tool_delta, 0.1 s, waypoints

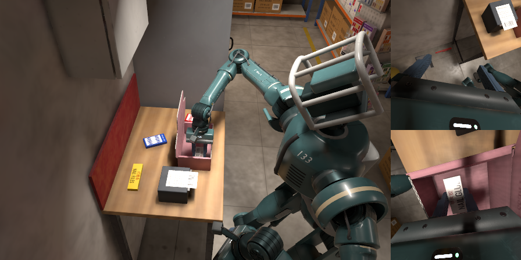R 26 957 882, -1 98 -18, -100 0 10, 35. L 62 801 385, -45 82 34, 59 -1 80, 110. Base. Camera 988, 1 68 73, 100 -1 0

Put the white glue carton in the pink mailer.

R498501509500500500511 L500500500500500500500 B500500500
